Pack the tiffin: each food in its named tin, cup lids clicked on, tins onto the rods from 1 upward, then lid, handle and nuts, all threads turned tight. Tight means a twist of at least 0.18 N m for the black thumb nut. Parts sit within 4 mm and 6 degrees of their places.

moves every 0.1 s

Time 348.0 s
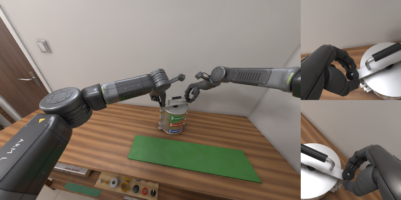C533 R559585380477597496484500599022t513528624i523565625m506565625r490540564l478540558e598520286 L516585369524597504520499402021t517471624i524436625m506434624r490460564l479461557e438547308 E499529

R499498499500527500500t505523493r500500497e493486495 L498498501500527500500i498511497m499513496r500500497l501499497
R498498499500528500500i499490498m500489496r500500497l501501498e497496499 L498498501500528500500t499477492m499512496r500500497e486506499
R497498499500530500500r500500497l500500498e498501502 L498498501500529499500t499479492i499510497m500511496r500500497l500500498
R497498499500531500500t504519494i499492498m499491497r500500497l500500498e498506506 L498498501500530499500t498481494i499507498m501509497r500499497l500500498
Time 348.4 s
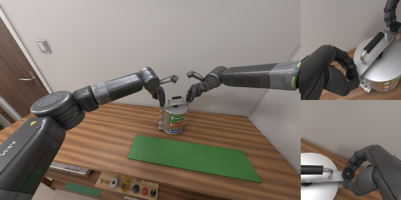C533 R559585380476597506525500597021t513529624i524565625m507564625r490540561l479540555e597516284 L516585369523597494478499402020t517471624i523436625m506435625r490460560l479460554e431550308 E499529

R497498499500531499500t504516495i499494498m499493497l500500498e497511510 L499498502500531499500t497485496i499505499m500507498l500500498e500506501
R497498500500530499500t504511497i499496499m500495498r500501497l500501498e496516514 L499498502500530499500t497488497i499504499m500506498r500499498l500499498
R497498500500528500500t504509498i499497499m500496499l500501498e497522516 L499498501500527500500t497489497i500503499m500505498
R497498500500527500500m500495498l500501498e497528518 L499499501500526500500t497491498i500502500m500503499r499499499l500499499
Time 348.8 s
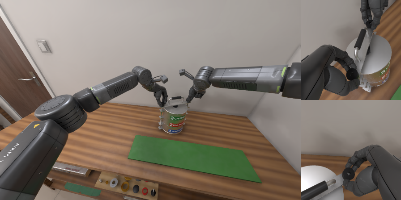C533 R559585380482597515564500577022t513528624i524566625m506565625r490541557l478541553e596522289 L517585370518597484439499421022t516472624i524436625m506435625r490459557l479459552e433553309 E499529

R497498500500526500500t504511498i499496499m500494498r500501499e496536521 L499499501500525499500t497492498i500501500r499499499l500499499
R498498500500522500500t504512497l500501499e496538520 L499498501500521500500r500499499
R499499500500513500500t505512497r500501499e497525512 L499499501500512500500t497493498m500503499r500498499
Rr500501499 L499499500t496493498i500501499m500502499r500499500
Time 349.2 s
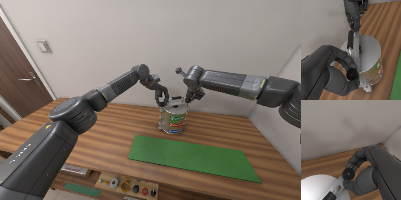C533 R559586380487597520584500555022t513528624i523566625m506565625r490542556l478542551e595535295 L516585370513597480419499442023t516473624i524436625m506435625r490458556l478458551e440555309 E499529

Ll500500501
Lt497492498m500504499
R499498500500499500500t502508498i500497499m500496498 L499499499500499500500t499493498m500504499
R499498500500495500500t500502500i500499500m500499500 L499499499500494500500t500498500i500501500m500501500l500500499
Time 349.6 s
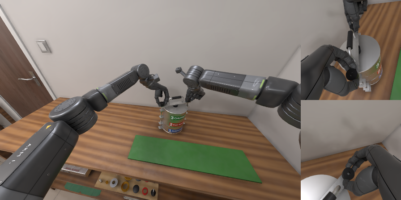C533 R559585380487597521584500555022t514528624i523566625m506565625r490542556l478542551e595535295 L517585370514597480419499442023t514472624i524435625m506434625r490457557l478458552e440555309 E499529

R499498499499488500500t500499500i500501500m500501500e507493493 L499499498500487500500t500501500i500499500m500499500
R500498500499475500500t500499500i500501500m500502500e514488486 L498499498500475500500t500502500i500498500m500498500
R500498500500464500500t500498500i500502500m500502500e521490481 L497499497500464500500t501502500i500497500m500498500
R501499500500460500500t500498500i500503500m500502500e522496481 L498499496500460500500t501502500i500497500m500498500
